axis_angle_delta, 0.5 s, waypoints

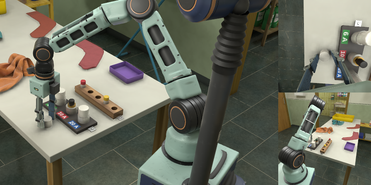R 538 107 31, 2 0 -100, 12 -99 0, 52. Base. Camera -319 921 897, 43 -73 -53, -83 -55 8

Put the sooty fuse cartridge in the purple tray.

position: -0.1 -0.2 4.1
base: 0.0 0.0 0.0
